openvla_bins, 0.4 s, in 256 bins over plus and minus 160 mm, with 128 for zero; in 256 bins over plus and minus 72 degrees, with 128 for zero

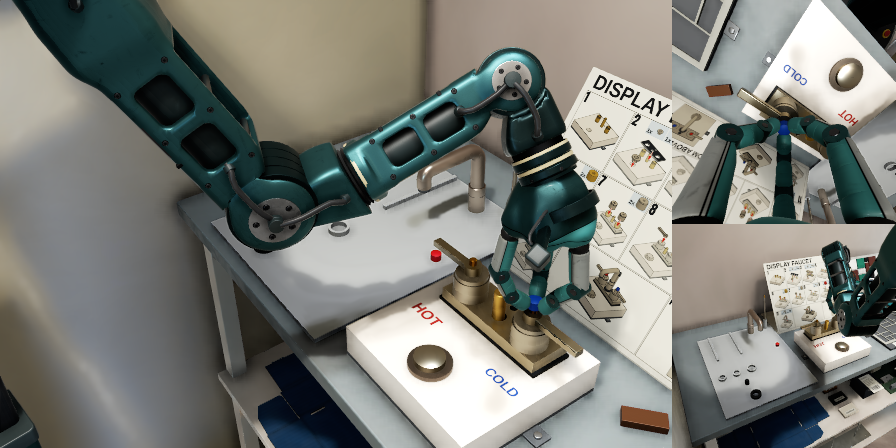R 223 80 824, 3 82 58, -63 -43 64, 10, tips 0 -14 152, 12 7 152, -10 6 152. Base. Camera 693, -4 -80 -59

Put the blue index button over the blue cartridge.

128 132 131 128 128 128 0 128 128 128 128 128 128 128 128 128 128 128 128
